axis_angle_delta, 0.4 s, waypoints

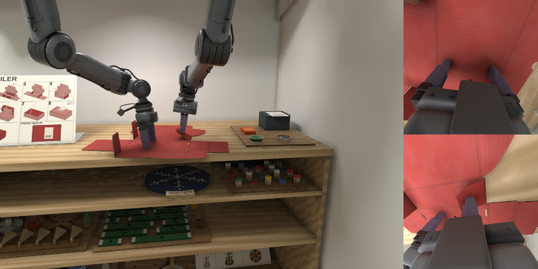R 491 -99 44, 1 13 -99, -10 -99 -13, 0. L 396 29 16, -1 -13 -99, -100 10 0, 94. Base. Camera -718 -128 324, 97 -4 -24, -4 -100 0

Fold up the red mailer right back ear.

right position: -0.3 0.5 -1.5; rotation: -0.99 0.02 -0.11 3.5
left position: -0.2 0.0 -1.0; rotation: -0.66 -0.01 -0.75 0.7; gripper: 9.4
base: 0.0 0.0 0.0
